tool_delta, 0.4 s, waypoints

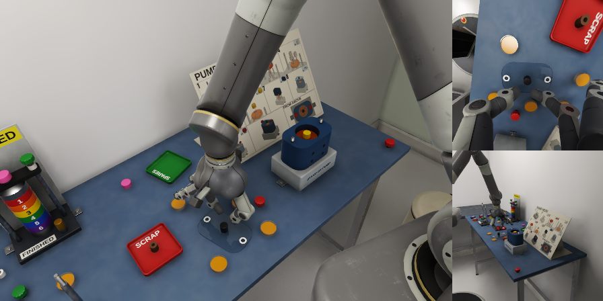R -47 630 472, -3 100 2, -81 -3 59, 19, tips 0 -27 174, 30 120 161, 0 16 175, -30 123 158. Base. Camera 703, -5 68 74, 100 7 0

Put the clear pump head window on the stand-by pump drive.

R507501505500500499511t500499502i500505496m500510503r500502498 B500500500
